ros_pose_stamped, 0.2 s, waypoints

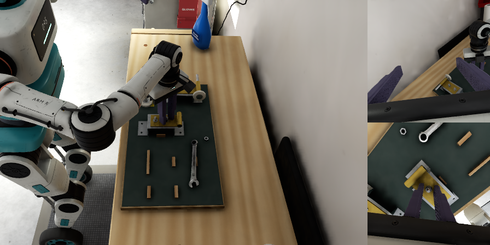R 498 -130 955, 0 0 -100, -81 -59 0, 24. L 476 154 1256, 76 -55 -34, -62 -77 -15, 128. Base. Camera 466 -831 1747, 8 65 -76, 100 -6 5
right_pose: {position: {x: 0.4976, y: -0.1304, z: 0.9555}, orientation: {x: 0.892, y: -0.453, z: 0.000, w: 0.002}}
right_gripper: {position: 0.0237}
left_pose: {position: {x: 0.4762, y: 0.1538, z: 1.2565}, orientation: {x: 0.756, y: -0.312, z: 0.560, w: 0.133}}
left_gripper: {position: 0.1280}
base: {forward: 0.0000, left: 0.0000, turn_left: 0.000}

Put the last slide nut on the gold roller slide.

right_pose: {position: {x: 0.5000, y: -0.1311, z: 0.9714}, orientation: {x: 0.905, y: -0.425, z: 0.000, w: 0.002}}
left_pose: {position: {x: 0.4762, y: 0.1538, z: 1.2562}, orientation: {x: 0.756, y: -0.312, z: 0.560, w: 0.133}}
base: {forward: 0.0001, left: 0.0000, turn_left: 0.000}
